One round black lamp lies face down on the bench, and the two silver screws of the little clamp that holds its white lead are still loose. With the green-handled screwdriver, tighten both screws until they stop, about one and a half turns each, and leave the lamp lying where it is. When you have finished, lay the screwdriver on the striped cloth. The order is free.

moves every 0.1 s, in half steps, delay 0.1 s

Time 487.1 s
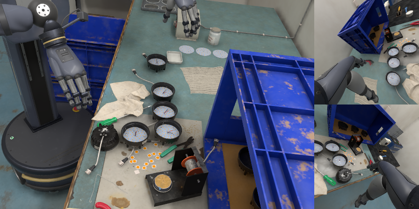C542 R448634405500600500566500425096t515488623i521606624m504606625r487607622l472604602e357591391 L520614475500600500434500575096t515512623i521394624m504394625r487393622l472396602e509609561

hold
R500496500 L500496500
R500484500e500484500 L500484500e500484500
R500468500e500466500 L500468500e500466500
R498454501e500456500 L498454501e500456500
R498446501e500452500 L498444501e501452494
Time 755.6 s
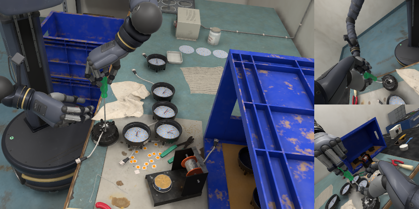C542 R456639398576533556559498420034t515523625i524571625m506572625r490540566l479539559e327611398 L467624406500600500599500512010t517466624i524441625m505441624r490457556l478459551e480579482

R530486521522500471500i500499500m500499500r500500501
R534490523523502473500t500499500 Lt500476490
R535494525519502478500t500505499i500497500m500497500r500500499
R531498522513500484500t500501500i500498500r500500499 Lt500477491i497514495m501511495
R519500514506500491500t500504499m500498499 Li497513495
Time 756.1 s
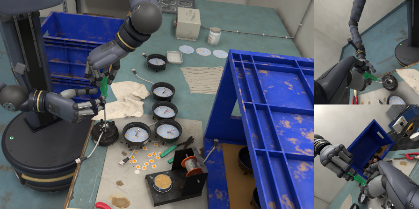C542 R464635404581503559559500419029t515526624i524570625m506570625r490540566l479539559e335619401 L467624406500600500599500512010t515466624i524441625m505440624r490457556l478459551e480579482

R508502504t500498500m500499500
Lt502478491m500511495
hold
Rt500502500i500497500m500497500
Rt500504500i500498500m500498500
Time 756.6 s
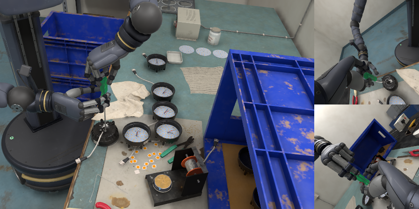C542 R466635405581500559559500419028t515525624i524569625m506568625r490540566l479539559e336620402 L467624406500600500599500512011t514466624i525442625m507439625r490457556l478459551e480580482

R502498499503500501500t500502500i500497500m500497500 Lt503476491m499512495
Rt500503500i500495500m500495500
R502500499500500500500t500503500
Ri500495500m500495500
Rt500503500i499500500m500495500
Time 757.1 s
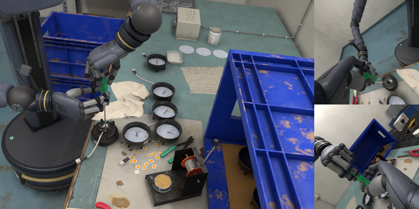C542 R466635405581500559559500419017t515531624i524563626m506562625r490540566l479539559e336620402 L467624406500600500599500512010t514466624i524442625m506439625r490457556l478459551e480580482

Rt500503500i500501500m500495500
Ri500501500m500500499
Ri500497499m500497498
Rt501510497i499493498m500493497r500501498l500500498
Rt502517494i499489497m499489496r500500497
Rt502519493i499489497m499488495l500500497
Rm499488495r500500497
Rr500500497l501501498
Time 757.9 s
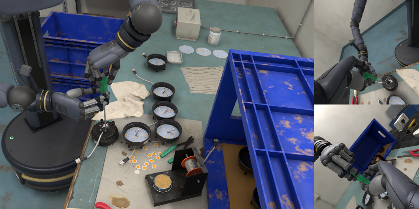C542 R466635405581500559559500419012t515534624i524562625m506560625r490540563l479539557e336620402 L467624406499600500599500512010t514466624i524442625m506439625r490457556l478459551e480580482

R500504500r500500497l501501498
R500506500r500500497l501501498
hold
Rr500501497l500500498
hold
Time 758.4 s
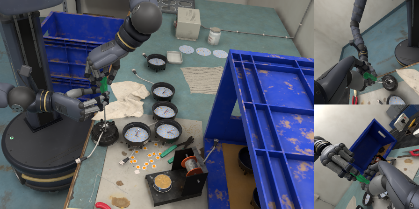C542 R466635405581500559559500419012t516534624i524562625m506560625r491540559l479541554e336620402 L467624406500600500599500512010t514466624i524442625m506439625r490457556l478459551e480580482

Rl499500498
L502500499500500500500
Rr499501499l500501499
Lt504477491i496513495m500512494
hold
Rt501518493r500501499l500501499
L500502500t503484495i498509497m500508497
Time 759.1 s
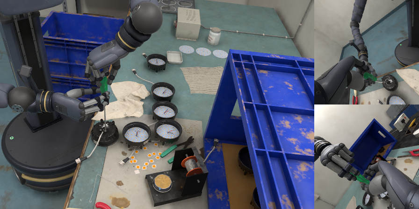C542 R466635405581500559559500419012t516534624i524562625m506560625r490542556l478542551e336620402 L467624406499600500599501512011t514466624i523441625m506439625r490457556l478459551e481580482

Lt501496499i500502499m500502499
Lt500501500i501499500m500499500
Lt500502500i500498500m500497500
Lt500503500i500497500m500496500
Lt500506500i500495500m500494500r500500501l500500501
Lt500507500i500492500m500493500r500502504
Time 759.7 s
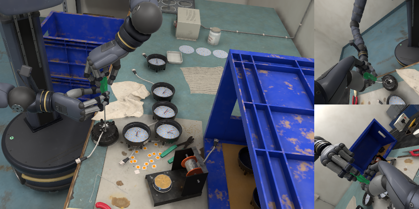C542 R466635405581500559559500419012t516533624i524561625m506560625r490542556l478542551e336620402 L467624406500600500599500512016t514469624i524438625m506437625r490457556l478459551e481580482

Li499493500m500496500r500503505l501502505
Lt501503500i499496500r500502506l500501503
Ll501503504
L500498500i500501500l501502503
L500496500r500500502
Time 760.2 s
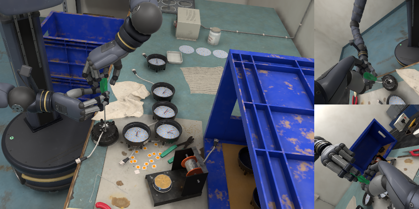C542 R466635405581500559559500419012t516533624i524561625m506559625r490542556l478542551e336620402 L467624406500600500599500512029t515475624i523431625m506431625r490460562l479461556e481580482

L501494502501488497500r500500502l500500502
L501498502501456497500r500500502
L501500502499424498500r500500502
L502500503498408501500l500499501e574500583
L501498502498402501500
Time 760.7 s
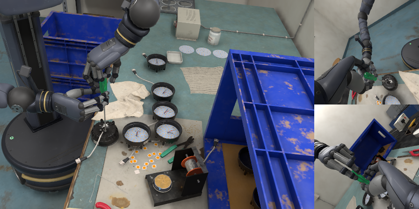C542 R466635405581499559559500419012t516533624i524561625m506559625r490542556l478542551e336620402 L467623406502600501591498540029t515475624i524432625m506431625r490460565l479462559e489581490

Rt500519493r500501500 L497498499498406501500
L496500498498414501500
L499500498498418501500e516456528
L500500500498420501500e507462514
L500500500498420501500e500494500
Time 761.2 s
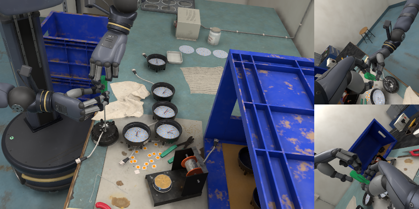C542 R466635405581500559559500419012t516533624i524561625m506559625r490543556l478542551e336620402 L467623406501600501526499597029t515475624i524432625m506431625r490460566l479461559e500572505

L500500500498414501500
L501500497500406500500
L501498497500400500500
L501500497499396498500
L501500497499394498500
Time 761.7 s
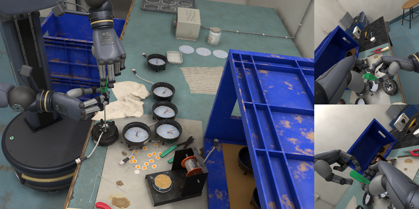C542 R466635406581500559559500419012t515533624i524561625m506559625r490543556l478542551e336620402 L467623407500600500454500589029t515475624i524432625m506431625r490460566l479461559e496571499

L502500499500394500500e434492426
L500502500502394499500
L500500500502394499500
L497482502498418501500t500502500i500498500m500499500e442496452
L498454504491458501500e478458488
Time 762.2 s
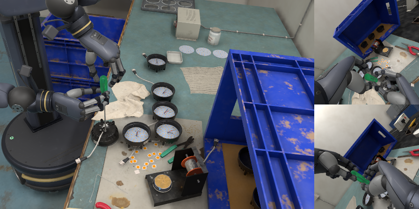C542 R466635405581500559559500419012t516533624i524561625m506559625r490543556l478542551e336620402 L467623406501600499400501505029t515475624i524432625m506431625r490460566l479461559e477570479

Ri498490496m500490495 L500442512480488499500i500498500m500498500
L502454521468498499500
L500472526464502500500t500501500i500499500
L500488526463502498500
L500498526463500498500
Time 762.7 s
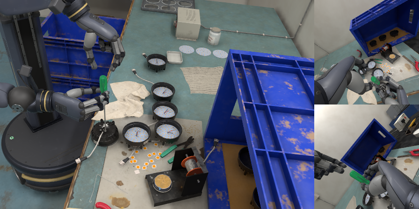C542 R466635406581500559559500419012t516533624i524561625m507559625r490543556l478542551e336620402 L467612410502597475400501495033t515477624i524429625m506429625r490460566l479461559e487564488

L499504527461500499500
L498506526461500499500
L499510524463500498500e533518538
L500514522463500498500e528518535
L500518519463500498500
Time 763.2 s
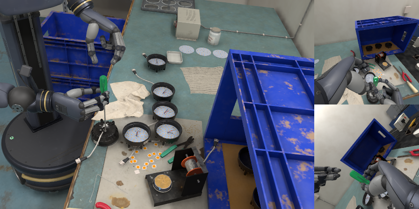C542 R466635406581500559559500419012t516533624i524561625m507559625r490543556l478542551e336620402 L467612415504582443400501495034t515478624i524429625m506429625r490460566l479461559e496569499

L501520516463500498500
Re500502500 L501522516463500498500e519556528
L500526512461500499500i500499500m500499500e514582529
L501530509460500498500e507596529
L502532506460500498500e502598532
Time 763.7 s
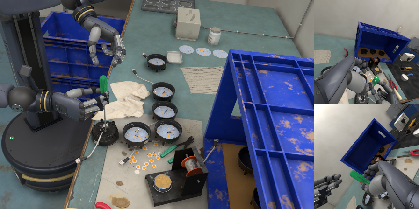C542 R466635406581500559559500419012t516533624i524561625m507559625r490543556l478542551e336620402 L467616418504560420400500495034t515478624i524429625m506429625r490460566l479461559e500581505

L499534503460500498500e494604535
L500534500460500498500e486610540
L499534496460500498500e474620548
L500532486460500498500t500498500i500501500m500501500e456630550
L501528473460500498500t501493499i500503500m500503500r500500499l500500499e434636548
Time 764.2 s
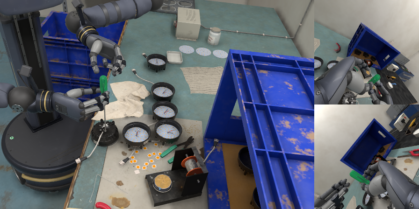C542 R466635405581500559559500419012t516533624i524561625m507559625r490543556l478542551e336620402 L467624418505528404400500495035t515478624i524428625m506428625r490460566l479461559e497609515

L502522460465500497500t500499500i500501500m500501500r499500500l500500501e420622536
L503512450473500496500t501492498i500504499m500504499r500500499l500500499e419592515
L504506459483500497500t500501500i500501500m500501500r500500501l500500501e439558502
L503502479493500500500t500496500i500502500m500503500r500499500l500500499e470526498
Lt500492498i499504499m500504499r500500497l501499498
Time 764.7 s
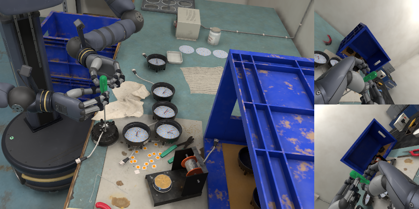C542 R466635405581500559559500419012t516533624i524561625m507559625r490543556l478542551e336620402 L467628408505501400400501495025t516472623i524431625m506431624r490460565l478461559e479636522

Lt501487497i499506499m500506498r500500497
Lt500504501i500499501m500498501r500500501l500500501
Lt500504501m500498501l500501502
L500500500t500498500i500499501m500500501r500500501l500501501e491508504
L498500501t501484496i499507498m500508498r500500497l500500498e489510505
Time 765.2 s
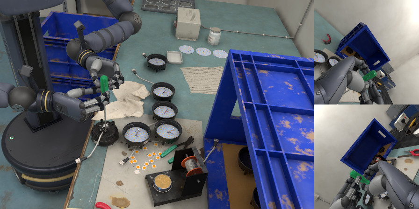C542 R466635405581500559559500419012t516533624i524561625m507559625r490543556l478542551e336620402 L468628408505500400400500495025t515473624i523432626m506433625r490460566l479461559e477638522

Lt503472490i499514496m499514495r500500497l501500497
Lt503471488i499514495m499513494r500500497
Lt503471487i499513495m499514494r500500497l501499498
Lt503472488i498513496l501499498
Lr500500497l500500498
Lr500500497l500500498
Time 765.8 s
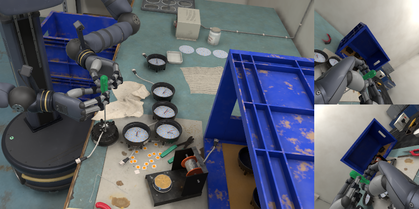C542 R466635406581500559559500419012t516533624i524561625m507559625r490543556l478542551e337620402 L467628408505501400400500495014t515466623i523438624m506438624r490460561l479460555e477639523

Lt503471487l500500498
hold
Lr500499498l500499498
hold
L500502500
L500504500r499499499l500499499e489510505
Rt500510497i499495499m499495498 L502506499e487512506
Rt500499500i500499500m500499500
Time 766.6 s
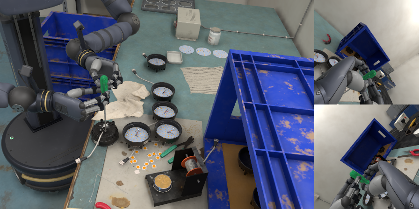C542 R466635406581500559559500419012t516533624i524561625m507559625r490543556l478542551e337620402 L467628408505500400400501495013t515466623i523438625m505438624r490459557l478459551e476639523

Rt500498500i500501500m500501500 Lr500498499
Rt500497500i500502500m500502500
Rt500497500i500503500m500503500
Rt500495500i500506499m500508499r500499502l500499501 L500506500
Rt500495500i499506499r500500504l501497503
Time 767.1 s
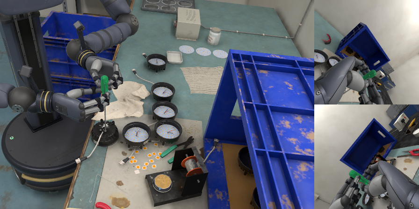C542 R466636405581500559559500419019t516529624i524565625m507563626r490543556l478542551e336620402 L467628408505500400400501495013t516466623i523437625m506438624r490457555l478458551e475640523

Ri499503500r500499504l500499504
Rr500498506l501498504
Rm499500501r500498505l501499506
R499500498r500500503 L497504499502500499500
R496500498r500500502 L492504498502500496500e488508500
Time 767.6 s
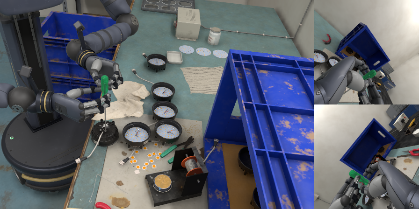C542 R466636405581500559559500419029t515525624i524569625m507569625r490541563l479539556e336620402 L467628408505500400400501495013t516466623i523437625m506438624r490457555l478458551e475640523

R493500497t500500501r500500502 L491504497e486510500
Rl500500501
hold
Rr500499501
hold
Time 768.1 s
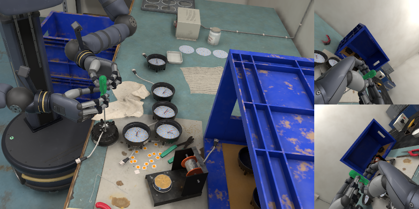C542 R465636405581500559559500419029t515525625i523568625m506569626r490541566l479539560e335619402 L466628408506501400400503494013t516466623i523437625m506438624r490457555l478458551e473641523

R497504495498498504500t500492499i500508500m500508499
R488510489494498509500t500483499i500517500m500516499
R480516484489498512500t500476500i500524500m500523500
R480522487487498516500t500473500i500526500m500526500
R483522489486498519500t500478499i500520499m500523500
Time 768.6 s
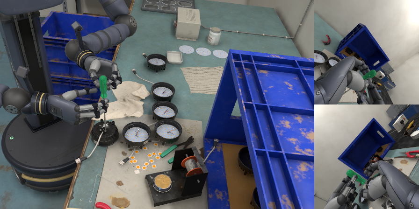C542 R463638403580507560560500420058t515511624i524584626m506583625r490540566l479539560e334616400 L466628408506501400400503494013t516466623i523437625m506438624r490457555l478458551e473641523

R489524495484498520500t500486498i500511499
R494524499484498520500i500506499 Lt502472488i499513495
R499524503484496520500
R502524506484496520500
R503524505483498518500
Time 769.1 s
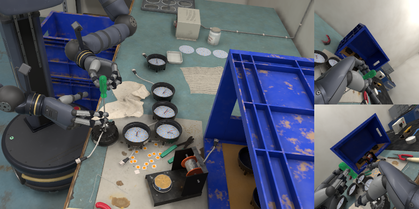C542 R460645402576529559561500421096t515488623i524606624m506606625r490540566l479539560e332613398 L466628408506501400400503494013t516466623i523437625m506438624r490457555l478458551e473641523

R504524507486498519500
R504524507486498519500
R505524508483498518500
R507526510484496520500
R505526508486496519500
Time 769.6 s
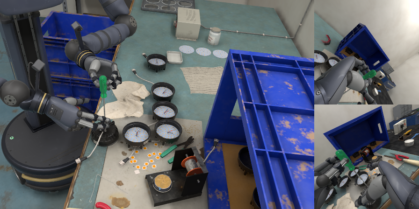C542 R461652404568550555563499423096t515488623i524606624m506606625r490540566l479539560e334616400 L466628408506501400400503494013t516466623i523437625m506438624r490457555l478458551e473641523

R505528508484498520500
R508534512484498520500
R510540512485498517500
R509544511490498514500
R507540507494498509500
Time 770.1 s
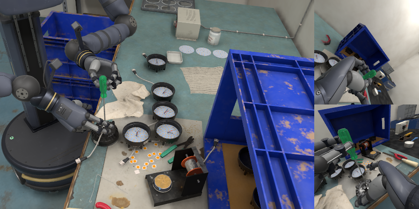C542 R462663407555569548566500425096t515488623i524606624m506606625r490540566l479539560e340619401 L466628408506501400400503494013t516466623i523437625m506438624r490457555l478458551e473641523

R506534506e513510506
R505528504e509510506
R505526504e507512507
R506528506e508514509
R506530506e509516511
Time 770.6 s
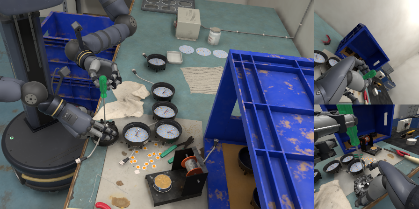C542 R463671408553571547566500425096t515488623i524606624m506606625r490540566l479539560e343622403 L466628408506501400400503494013t516466623i523437625m506438624r490457555l478458551e473641523

R505532504e508516512
R504530502e507514510
R503522501e504508507
R502516503e503506505
Re502504503
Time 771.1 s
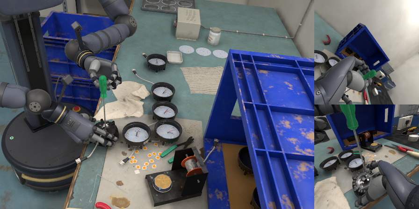C542 R464678409553571547566500425096t515488623i524606624m506606625r490540566l479539560e345625405 L466628408506501400400503494013t516466623i523437625m506438624r490457555l478458551e473641523

Rr499501501
hold
Rt500510501i500493501m500495500
hold
Rt500509501i500493501m500495500
